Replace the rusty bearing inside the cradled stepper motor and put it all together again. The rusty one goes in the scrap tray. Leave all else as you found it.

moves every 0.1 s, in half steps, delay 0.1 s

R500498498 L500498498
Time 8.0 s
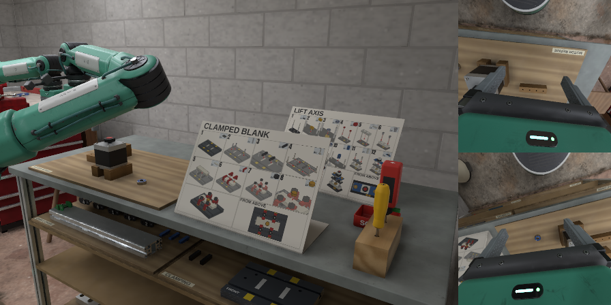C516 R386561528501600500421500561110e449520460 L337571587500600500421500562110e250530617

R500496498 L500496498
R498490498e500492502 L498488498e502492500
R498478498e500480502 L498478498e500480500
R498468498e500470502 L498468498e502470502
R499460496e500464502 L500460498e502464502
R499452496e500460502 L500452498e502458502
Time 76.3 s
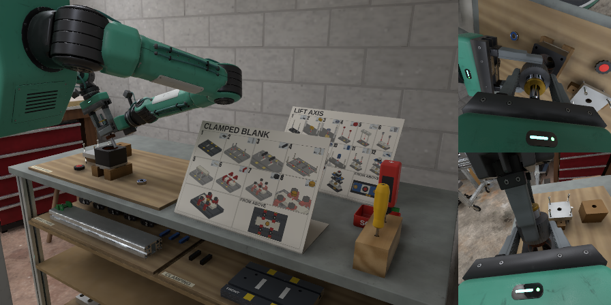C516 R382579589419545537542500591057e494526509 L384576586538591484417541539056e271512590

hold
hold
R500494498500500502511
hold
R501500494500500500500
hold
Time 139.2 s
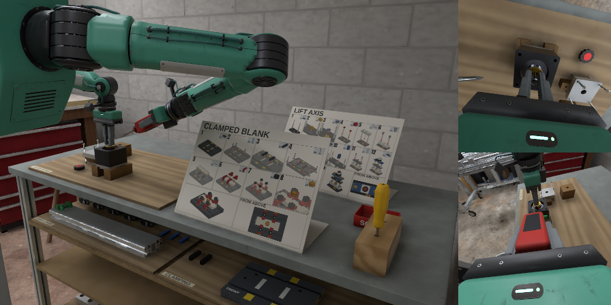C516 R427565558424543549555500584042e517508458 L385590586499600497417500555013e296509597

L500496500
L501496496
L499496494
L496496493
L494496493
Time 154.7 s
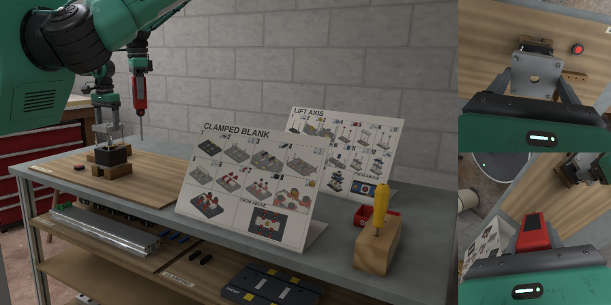C516 R424542557500600500463500593042e488448501 L385574586500600500417500556086e294500598

L498498498
L497500497
L497502497
L500506498
L500510498
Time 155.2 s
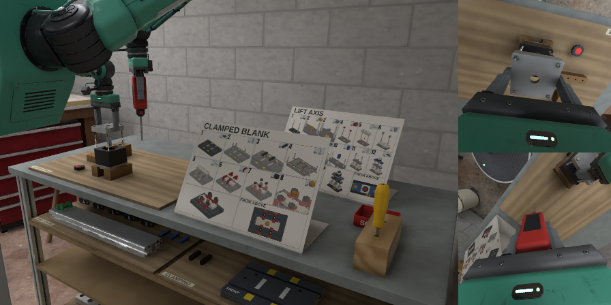C516 R424542557500600500463500593042e488448501 L385576586500600500416500555086e294501598

L500512498
hold
hold
hold
L499510496
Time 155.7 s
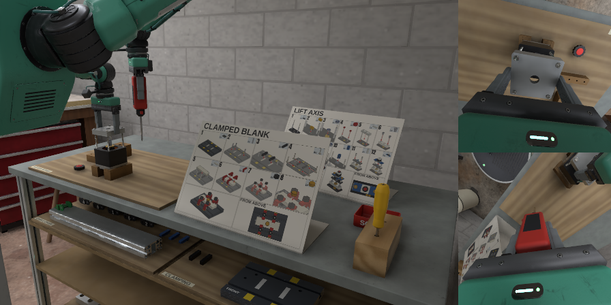C516 R424542557500600500463500593042e488448501 L385578586500600500416500555086e294502598

L501526494502500502500
L499536494
L499536496
L500532498
L500526498
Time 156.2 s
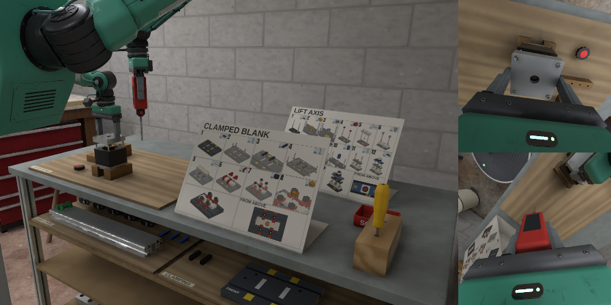C516 R424542557500600500463500593042e488448501 L385588586500600501416499555086e296507597

L498514498
hold
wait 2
L500498498
L500500498
L499500496
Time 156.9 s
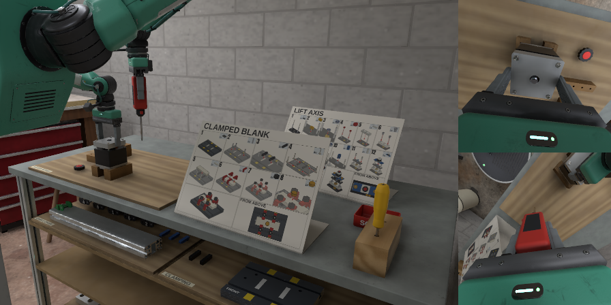C516 R424542557500600500463500593042e488448501 L385590586500600501416499555086e296509597

L499500496
L500502498
L500502500500498500500
L500500498500502500500
L497498497500506500500
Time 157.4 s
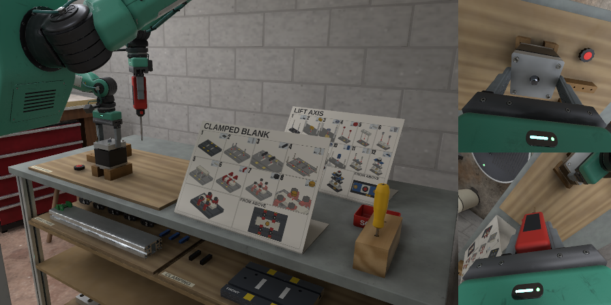C516 R424542557500600500463500593042e488448501 L385591586499600500416499554086e296510597

L497498497502500500500
L499498496502494500500
L499498496500500500500
L500498498500506500500
L500498498500502500500
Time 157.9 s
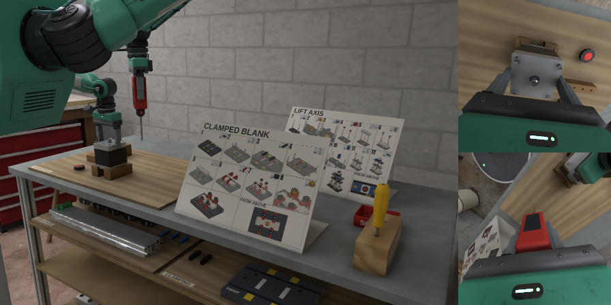C516 R424542557500600500463500593042e488448501 L385591586500600501417499556086e296510597

L498500498500494500500
L498500498500498500500
L498502498500504500500
L500502498500502500500
L498502498500498500500
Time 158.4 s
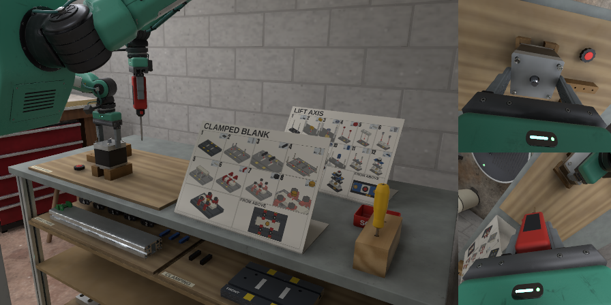C516 R424542557500600500463500593042e488448501 L385591586500600500417500556086e296510597

hold
L498502498502500502500
hold
hold
L500500498500496502500
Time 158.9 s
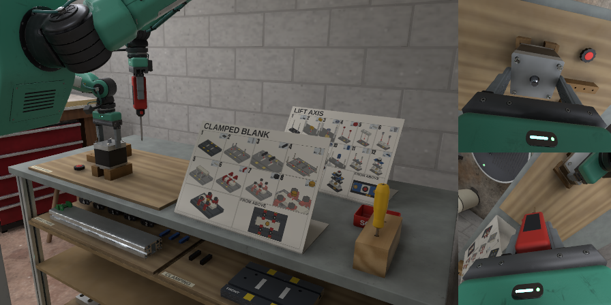C516 R424542557500600500463500593042e488448501 L385591586500600501417500555086e296510597

L500498500
L500498500502502500500
L498498498502508500500
L497498497500502500500
L497496497500494500500
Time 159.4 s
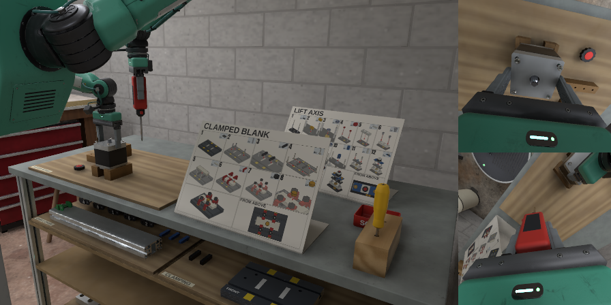C516 R424542557500600500463500593042e488448501 L385592586500600501417499556086e296510597

L499496496500498500500
L501496496500506500500
L501496496500502500500
L501496496500494500500
L501498496500498500500
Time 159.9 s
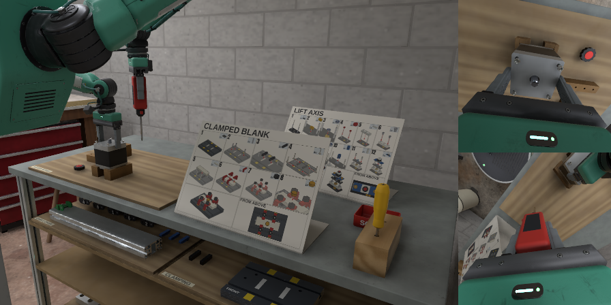C516 R424542557500600500463500593042e488448501 L385592586500600501417499555086e297510597

L500498498500504500500
hold
L499498496500498500500
hold
hold
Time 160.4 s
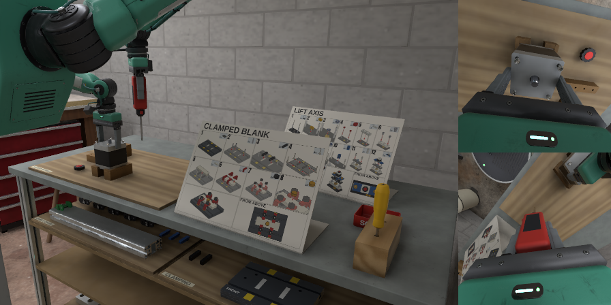C516 R424542557500600500463500593042e488448501 L385592586500600501416499555086e297510597

hold
L500500498500500500516
hold
hold
hold
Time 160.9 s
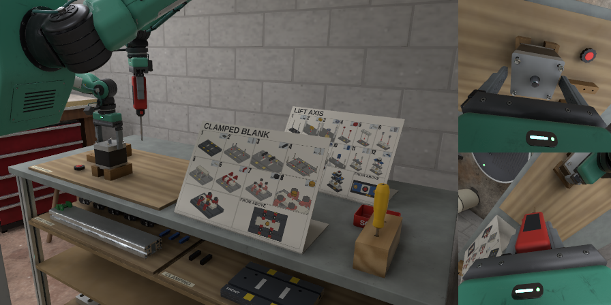C516 R424542557500600500463500593042e488448501 L385592586500600501416499555102e297510597

L498506498
L498520498
L500528498
L500530498
L500524498498498498500e506510499
hold
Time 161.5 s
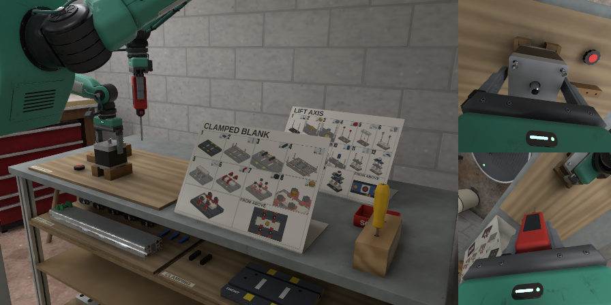C516 R424542557500600500463500593042e488448501 L385599586500600500416500554102e298514597

L498500498500500500500
hold
hold
L500496500500500500468
hold
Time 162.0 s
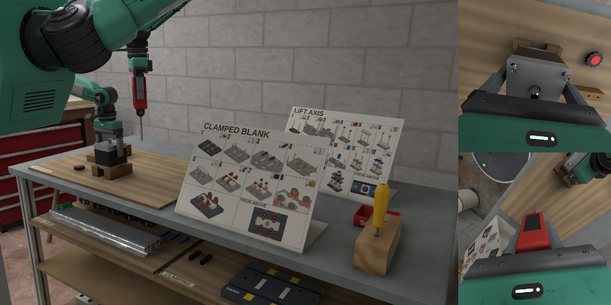C516 R424542557500600500463500593042e488448501 L385599586500600500416500554100e298513597

hold
L500498498
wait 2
L500498498502498500500
L500498498502496500500
L500498498502494500500
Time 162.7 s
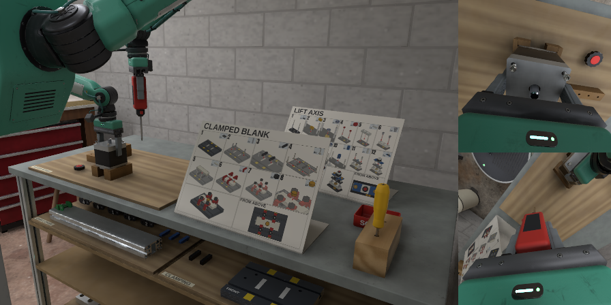C516 R424542557500600500463500593042e488448501 L385599586500600500416500554086e298513597

hold
L499498496502496500500
L499498496500496500500
L497498497500500500500
L497498497500508500500
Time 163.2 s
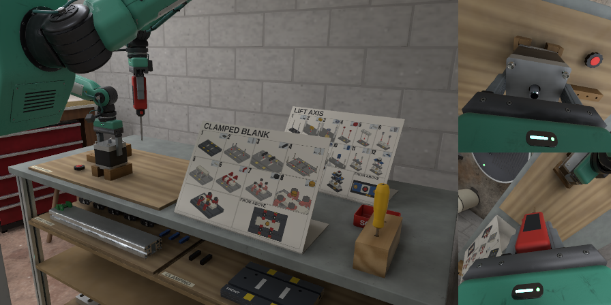C516 R424542557500600500463500593042e488448501 L385599586500600500415500552086e297514597

L497498497500512500500
hold
L500498498
L500498498500504500500
L500498498500502500500
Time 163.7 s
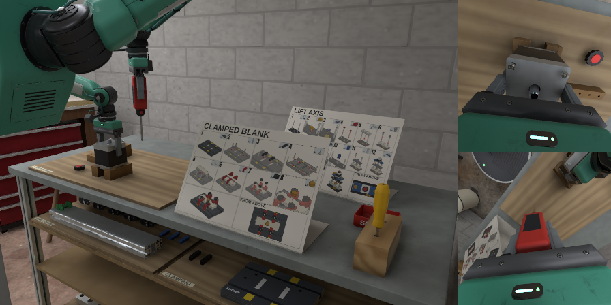C516 R424542557500600500463500593042e488448501 L385599586500600500417500556086e297513597

L500498498500496500500
L500498498500492500500
hold
hold
L500498498500498500516
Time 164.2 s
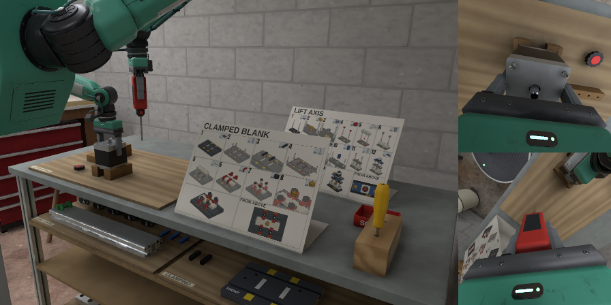C516 R424542557500600500463500593042e488448501 L385599586500600500416500554086e297514597

hold
hold
hold
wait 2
L498496498
L498484498500502500500
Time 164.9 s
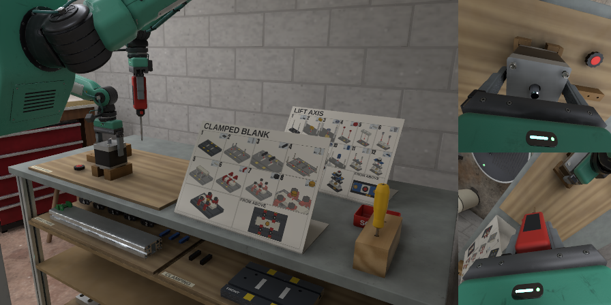C516 R424542557500600500463500593042e488448501 L385599586500600500415500553102e297514597

L500470498
L499464496500502500500
L499468496500502500500
L500480498
hold
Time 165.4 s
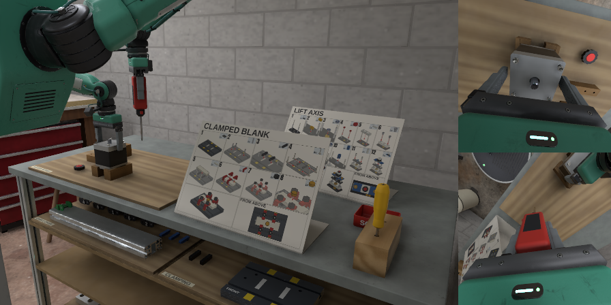C516 R424542557500600500463500593042e488448501 L385592586500600500416500555102e296510597

hold
hold
L498498498500500500497
L497498497500500500497
hold
L500498498
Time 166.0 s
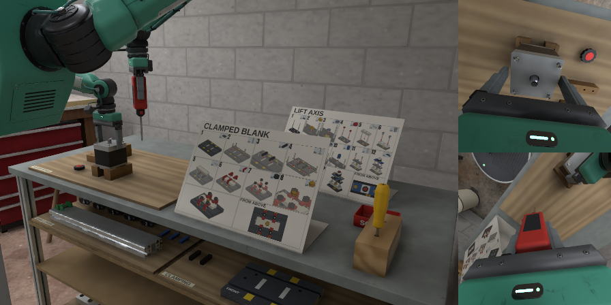C516 R424542557500600500463500593042e488448501 L385592586500600500416500555099e296510597

L500486498
L500462498
R488496511 L492444502
R470494531 L479444507
R451494556 L454458516
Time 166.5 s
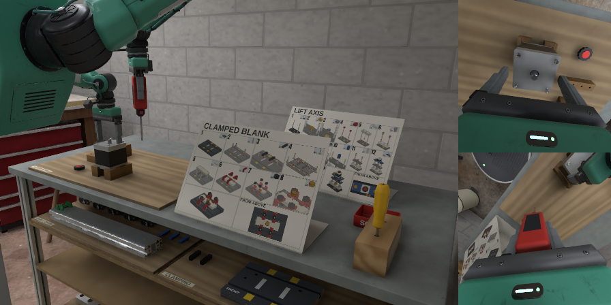C516 R422542560500600500463500593042e486448505 L384583587500600500416500555099e293505597

R439494575e440508571 L428478528
R431492585e431510575 L412488536
R429490585e428516573 L406492537
R432492581e429522569 L407492535
R437496575e430526565 L409492534502498502500
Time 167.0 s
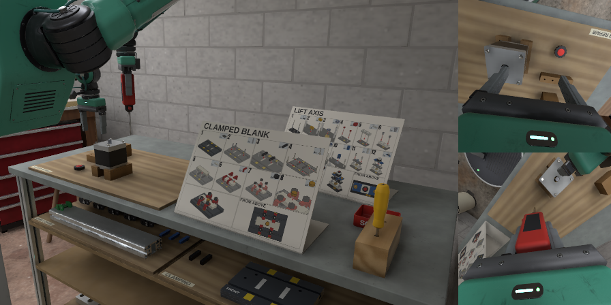C516 R406541580501600500463500593042e468451523 L364579595501600500416501555099e271502593

R452508560e442530554 L409492534
R471528535e464532539 L411494534
R489532515e483528524 L419494530
R498516502e494516511 L437494522
Re497506505 L462494513
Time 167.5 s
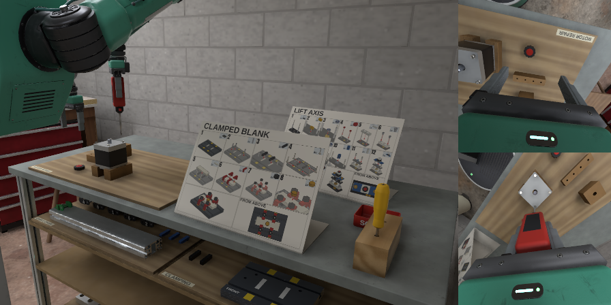C516 R396546591501600500463500593042e459457531 L342578604501600500416500554099e252500584

L484496503
R503496495
hold
hold
hold
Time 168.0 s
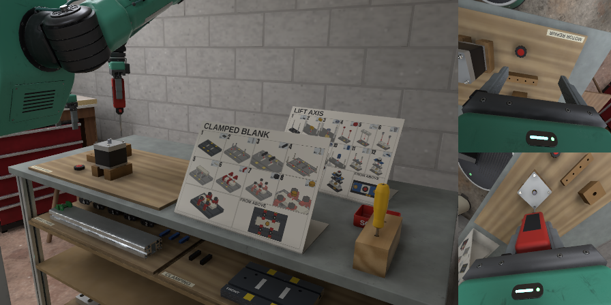C516 R397546591500600500463500593042e460457531 L338578606500600501416500554099e250500583

hold
R501494496
R503494495
L503498497
hold
hold
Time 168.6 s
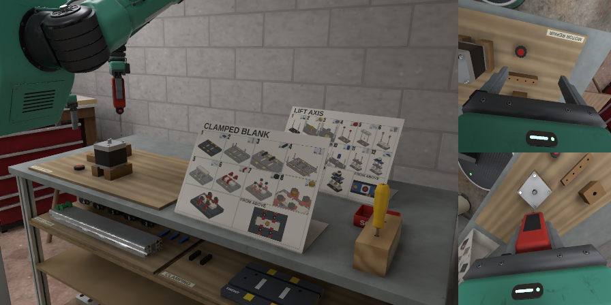C516 R397546591500600500463500593042e460456531 L338578606500600501416500554099e250500583

R504504499500498500500 L510522490500500500465
R506512501500496500500 L521548483
R506512499 L530572479
R503508497 L536584478500502500500e548536522
R501514496 L535594474e552540521
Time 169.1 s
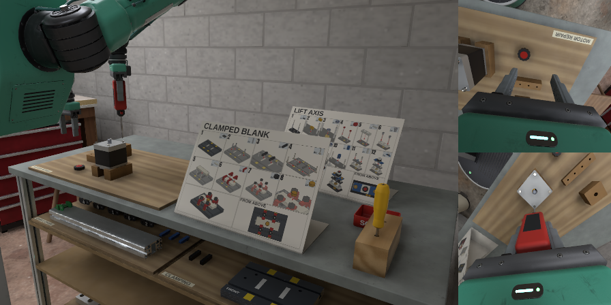C516 R398549592500600500461500592042e460458531 L343589603500600500416500554064e257506587

R501522496 L530592477
R501524496 L519578484
R501522496 L510562492
R502524498 L503534497
hold
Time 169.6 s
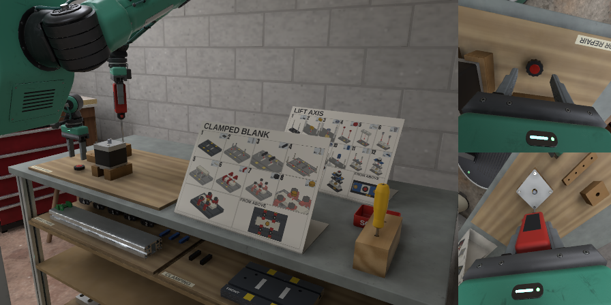C516 R397551591501600501461500592042e460459532 L349610599500600500416500555064e265515589

L502500502
hold
hold
hold
hold
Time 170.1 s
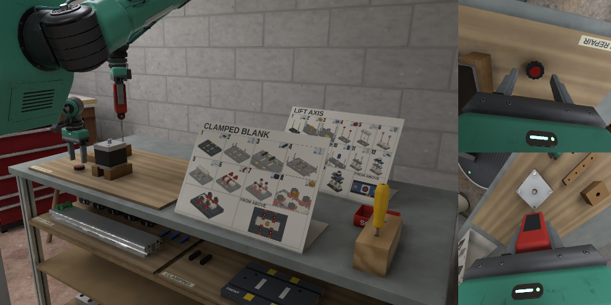C516 R398551592501600500461500592042e460460532 L349611599500600500416500555064e265515589

L500496502
hold
L502498500
hold
hold
